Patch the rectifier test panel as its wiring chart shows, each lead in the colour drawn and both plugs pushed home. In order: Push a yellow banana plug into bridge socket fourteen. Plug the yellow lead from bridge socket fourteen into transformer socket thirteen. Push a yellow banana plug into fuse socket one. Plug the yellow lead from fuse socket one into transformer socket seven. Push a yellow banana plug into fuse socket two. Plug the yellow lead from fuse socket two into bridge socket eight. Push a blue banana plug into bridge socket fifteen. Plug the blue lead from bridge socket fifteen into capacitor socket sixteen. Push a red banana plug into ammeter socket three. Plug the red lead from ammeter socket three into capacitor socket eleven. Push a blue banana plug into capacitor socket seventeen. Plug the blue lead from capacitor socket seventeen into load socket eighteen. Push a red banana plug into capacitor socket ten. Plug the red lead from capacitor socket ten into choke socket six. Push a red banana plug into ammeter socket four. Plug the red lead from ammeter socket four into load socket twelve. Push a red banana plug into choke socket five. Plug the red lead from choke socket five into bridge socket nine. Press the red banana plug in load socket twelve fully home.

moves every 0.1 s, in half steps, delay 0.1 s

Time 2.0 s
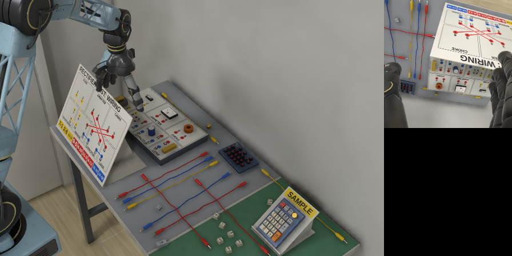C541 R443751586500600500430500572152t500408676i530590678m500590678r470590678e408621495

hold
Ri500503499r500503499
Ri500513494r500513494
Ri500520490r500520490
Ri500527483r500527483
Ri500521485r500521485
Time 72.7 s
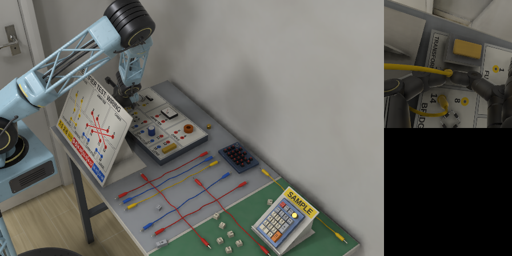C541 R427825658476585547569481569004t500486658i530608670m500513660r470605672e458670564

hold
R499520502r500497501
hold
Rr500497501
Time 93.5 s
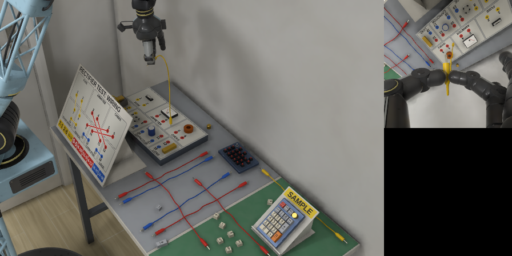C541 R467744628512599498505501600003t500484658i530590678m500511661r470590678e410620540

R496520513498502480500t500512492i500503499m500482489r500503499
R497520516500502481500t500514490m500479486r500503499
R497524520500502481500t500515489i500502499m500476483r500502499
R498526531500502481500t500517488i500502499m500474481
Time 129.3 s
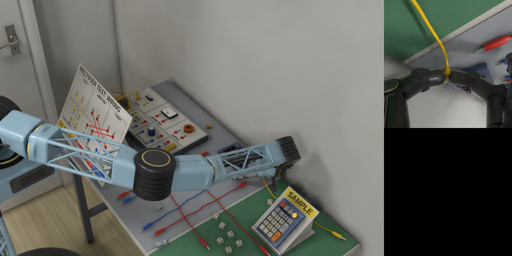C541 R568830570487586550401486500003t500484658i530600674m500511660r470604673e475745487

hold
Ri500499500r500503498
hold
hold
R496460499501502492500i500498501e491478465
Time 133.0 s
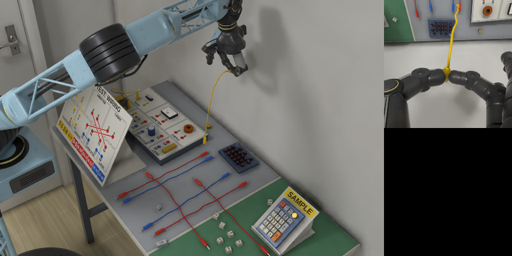C541 R533733599511599510455496589003t500484658i530594677m500511661r470596676e452655504

R438496540497532520500
R440500539496530518500e500492532
R446506535497526516500
R449512532497522514500
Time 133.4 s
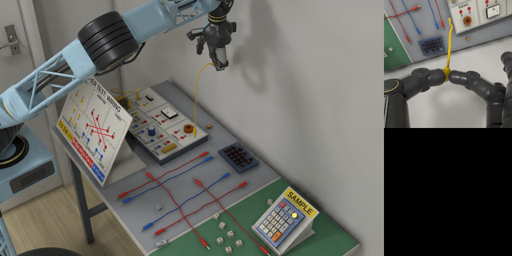C541 R520733606500600507477493597003t500484658i530594677m500511661r470596676e451652510

R452514530496520511500
R449514531496520511500
R454514529496518511500
R472510516497512508500
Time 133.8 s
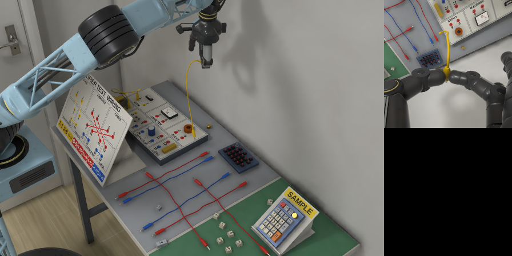C541 R510736613493600505492495599003t500484659i530594677m500511661r470596676e451651515

R489502507
Rt500519486i500499500m500473481r500498501
Rt500516488i500497501m500477485r500495502
R500500500t500513491i500496502m500482489r500493503
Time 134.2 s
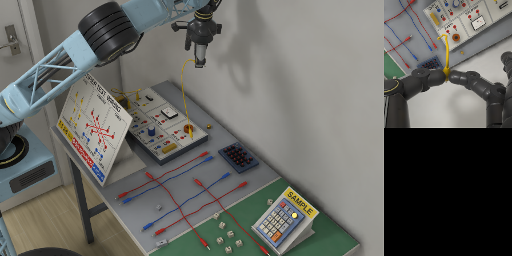C541 R508736614491599504495495600003t500484659i530594677m500511661r470595676e451651516

Rt500510492i500497501m500486492r500496502
Ri500499500r500501500
Ri500502499r500503499
hold
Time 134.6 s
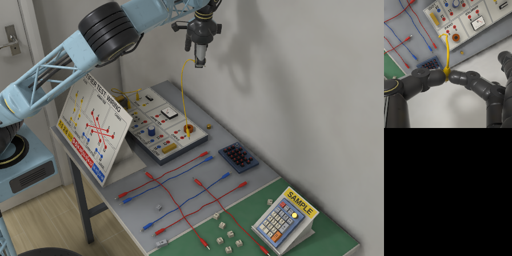C541 R508736614491599504495495600003t500484658i530590678m500511661r470591678e451651516

hold
Rt500510494i500502499r500502499
hold
hold
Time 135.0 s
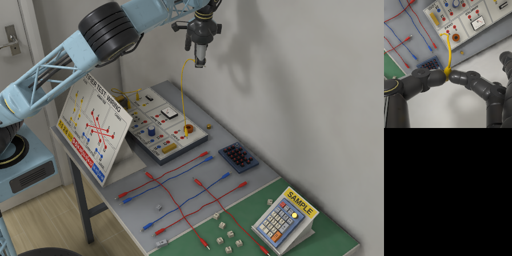C541 R508736614491599504495495600003t500485657i530593677m500511662r470593677e451651516

hold
hold
hold
hold
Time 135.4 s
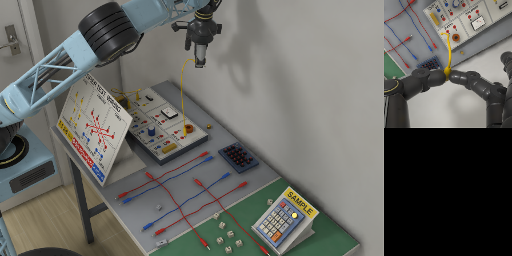C541 R508736614491599504495495600003t500485658i530594677m500511662r470594677e451651516

hold
hold
hold
hold
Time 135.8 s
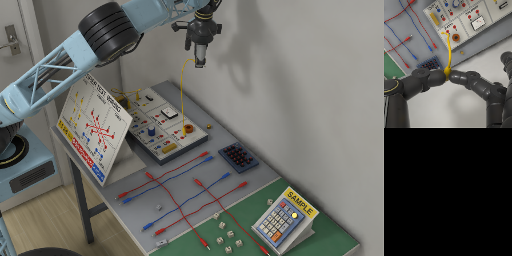C541 R508736614491599504495495600003t500485658i530594677m500511662r470594677e451651516

Rm500485490
hold
hold
hold
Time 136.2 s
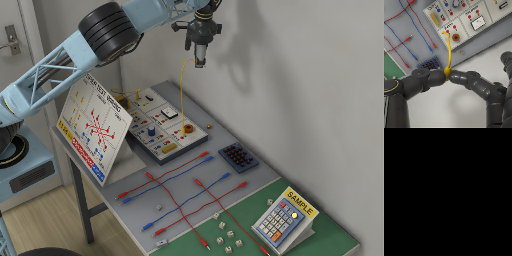C541 R508736614491599504495495600003t500485658i530594677m500511662r470594677e451651516

hold
hold
hold
hold
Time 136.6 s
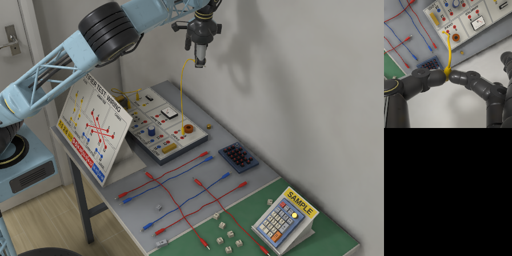C541 R508736614491599504495495600003t500485658i530594677m500511662r470594677e451651516

hold
hold
hold
hold
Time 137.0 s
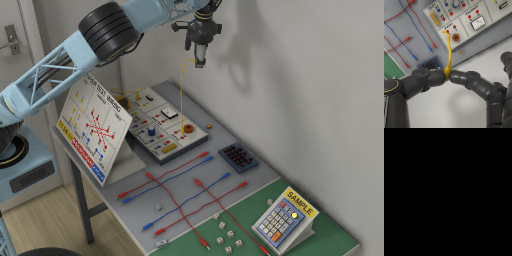C541 R508736614491599504495495600003t500485658i530594677m500511662r470594677e451651516

hold
hold
hold
R499512502504504508500t500509495m500484489e515520492
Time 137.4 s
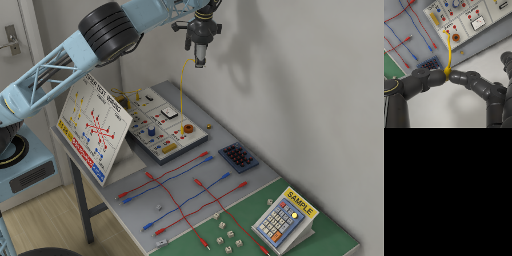C541 R508736614491599504495495600003t500485658i530594677m500511662r470594677e451651516

R498524506508506515500
R498532506508508520500t500510494m500482488
R496528507508508520500t500509495m500484490
R490526509508508520500
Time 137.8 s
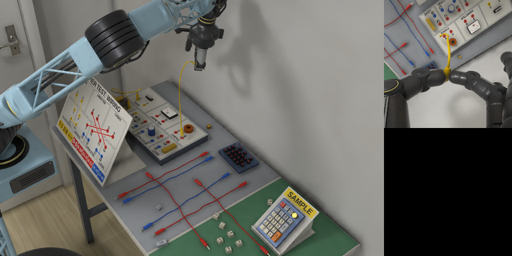C541 R507741615481598509500491600003t500484658i530594677m500511661r470594677e456657514

R490526511508508520500
R487526515508508520500
R480526523506508519500
R471530530506508519500
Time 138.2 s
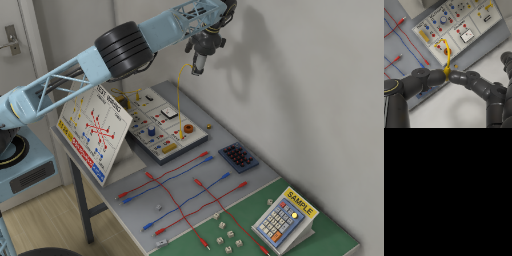C541 R504746618469594516507486599003t500484658i530594677m500511661r470594677e461664514

R462536538506508521500e526542504
R451540547508508522500
R440542554508506522500
R431544561506506521500t500510494m500483489
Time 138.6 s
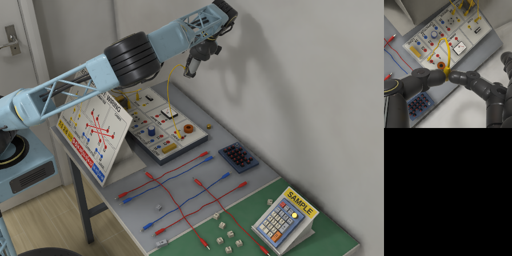C541 R496753626457588521515483598003t500484658i530594677m500511661r470594677e465672516

R426550564506508521500e523540518
R428554564506508521500t500511493m500481487e525548519
R430558565506506521500t500513492m500479485e528556522
R436562565506506519500t500515490m500476482e528560529
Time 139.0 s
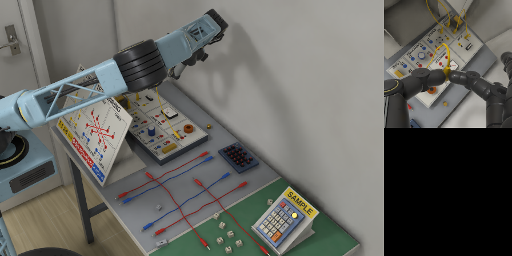C541 R481763639446580526522483596003t500484658i530594677m500511661r470594677e470681521

R435568567506506521500t500517489m500473480e528566530
R439572564506508521500t500518488m500471477e528572530
R438574564506508521500t500519487m500470476
R440576560506506521500
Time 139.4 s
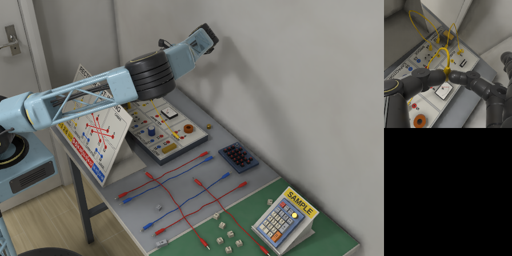C541 R468777652437571531528484595003t500484658i530594677m500511661r470594677e476694528

R441578556506506521500
R447584552506506521500
R450586549506506521500
R457588540504506518500e513600523
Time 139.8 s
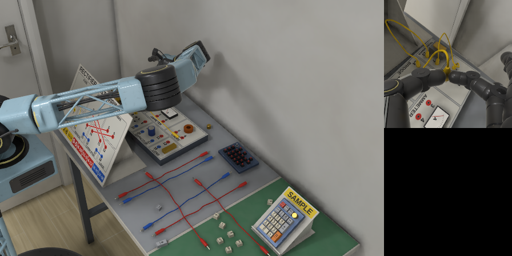C541 R455794665427559536534486593003t500484658i530594677m500511661r470594677e479712536

R466588533503506516500
R476580521503504511500
R485572514502502507500t500518488m500471478
R494562506t500515490i500499500m500476482r500499500
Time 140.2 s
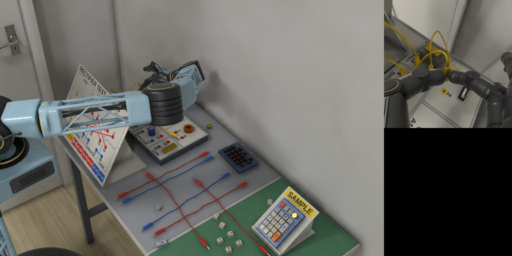C541 R449809670423552538537488592003t500484658i530594677m500511661r470594677e481728541

R500554500t500512492i500497501m500480486r500497501
R503534497t500509494m500485490
Ri500500501r500499500
R500500500i500501500r500501499
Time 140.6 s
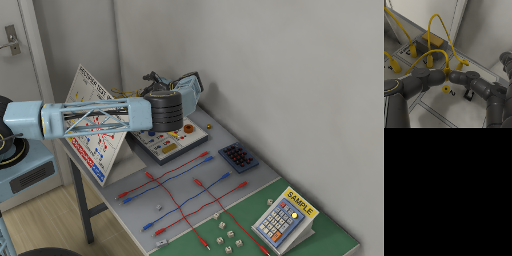C541 R449818670423551538538488592003t500484658i530592677m500511661r470592677e481733542

hold
Ri500501499r500502499
R504500499501500503500
R511502499504500506500
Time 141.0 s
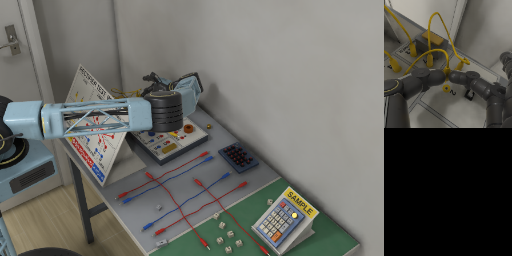C541 R449818670423551538538488592003t500484658i530593677m500511661r470593676e481733542

R516506497506500508500
R514508496506500508500
R509508499504500508500
R504508499
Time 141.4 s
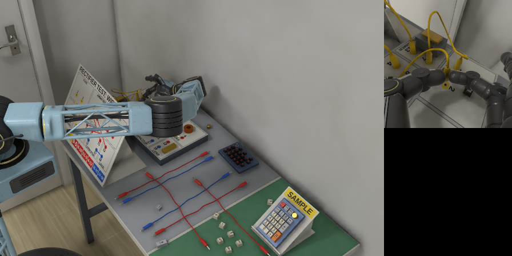C541 R452819670421546540538486591003t500484658i530594677m500511661r470593676e481739541

R500510500
R500510500
R500506500
hold
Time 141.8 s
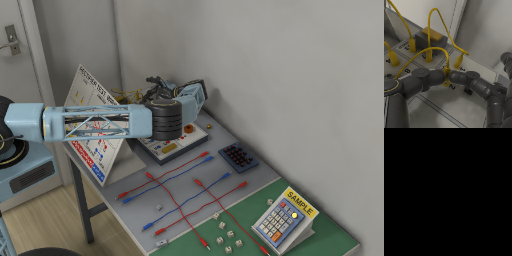C541 R452821670420544540538486591003t500484658i530594677m500511661r470593676e480741541

hold
hold
R501502503494502485500
R502504507489504471500e501428509
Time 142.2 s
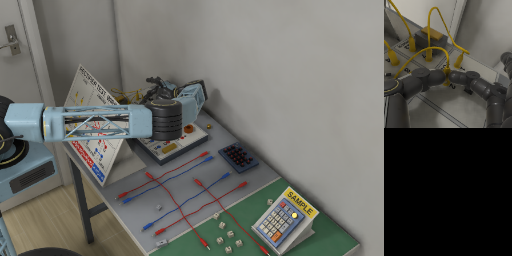C541 R452822670421547540538487591003t500484658i530594677m500511661r470593676e480739541

R500500506486506461500t500510493i500501500m500483488r500501500
R499504504484506461500t500512493m500480486
R499504502484506461500t500514491m500477483r500501500
R497504501484506461500t500516490m500475481
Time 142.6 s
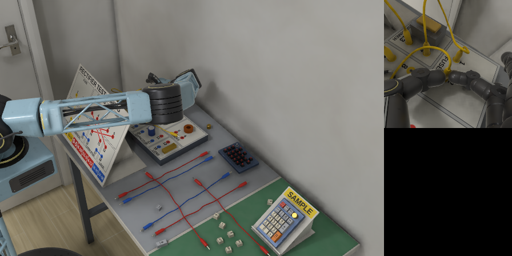C541 R452822670436567537538486591003t500484658i530595676m500511661r470594676e479718546

R497504501484506459500t500518488m500472478
R497506501484506461500t500519487m500470475
R497510501487504470500
R500516500492502480500
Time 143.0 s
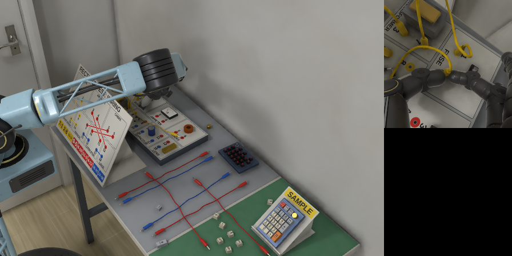C541 R452823670457585531539486591003t500484658i530595676m500511661r470595676e472696556

R500522500
R500524500
R497518501
hold
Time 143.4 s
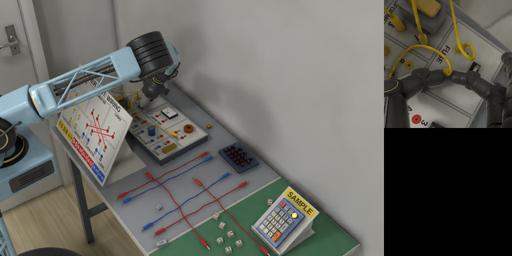C541 R452825670462588530539486591003t500485657i530595676m500511661r470595676e471694559

R497518501
hold
hold
R497516501t500510495m500483490
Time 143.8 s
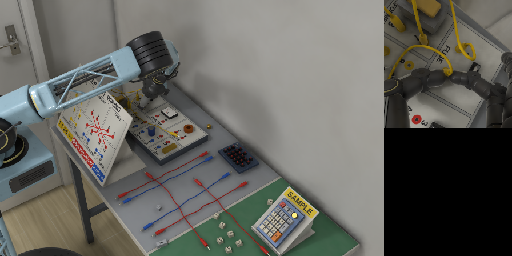C541 R452825670462588530539486591004t500485657i530595676m500512661r470595676e471694559

R497512501t500499500m500499500
R497510501m500500501
R497506501
R496500501t500499500m500501500
R498496499e501504496
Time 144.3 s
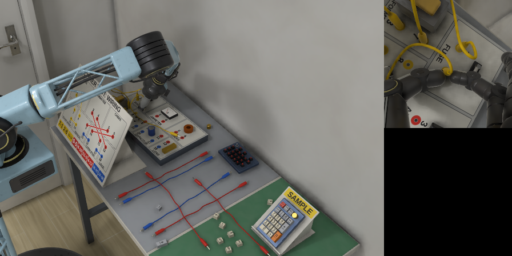C541 R453826670463588529539486591005t500484657i530595676m500512661r470595676e471694559

R506488494t500496500m500504499e502500488
R518476485t500493500i500511494m500509499r500511494e502490475
R526462479i500517491m500509499r500517491e501480471
R531452477t500497501i500520488m500505500r500517490e499474466
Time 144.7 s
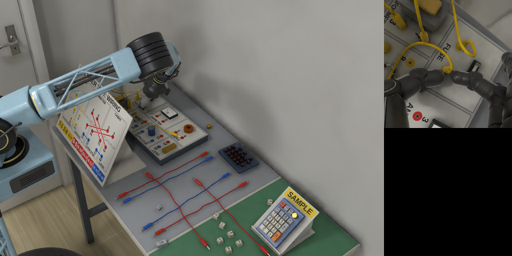C541 R455823668462588529538486591015t500479657i530600674m500518660r470601673e471692555

R529438478i500516489m500501500r500516489e495466465
R523432480i500512490r500513490e492462466
R515452488i500509493r500510492e494474479
R506482496e499492491
